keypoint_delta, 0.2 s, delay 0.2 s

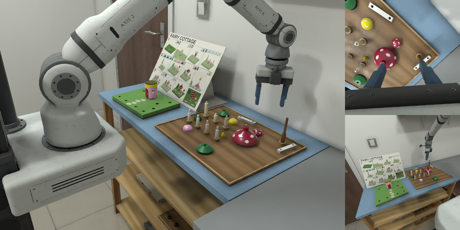R 333 389 906, 0 100 1, 98 0 -19, 70. Base. Camera 1342, 0 44 90, 100 -1 0

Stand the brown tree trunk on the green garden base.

R548511462506501510499500487 B500500500
